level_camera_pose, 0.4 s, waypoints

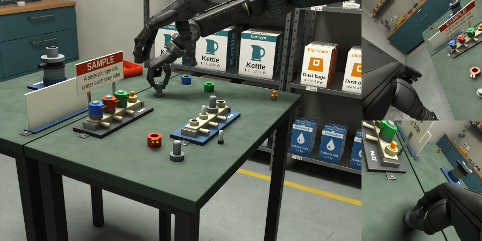R -63 410 1320, 0 100 -1, -100 0 -9, 11, tips 13 26 104, 20 50 105, 5 50 105, -8 34 53, -18 33 49. L -21 187 773, 0 100 0, 96 0 -29, 81, tips 13 10 103, 18 -89 104, 3 -90 105, -11 -90 102, -24 -88 86. Base. Camera 447, 1 37 93, 100 -2 0
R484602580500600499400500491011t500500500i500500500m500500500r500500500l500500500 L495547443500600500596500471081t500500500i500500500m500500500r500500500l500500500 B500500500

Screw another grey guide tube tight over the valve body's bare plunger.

R488595571500600500405500469000t503520492i498489496m500490496r500500498l500500497
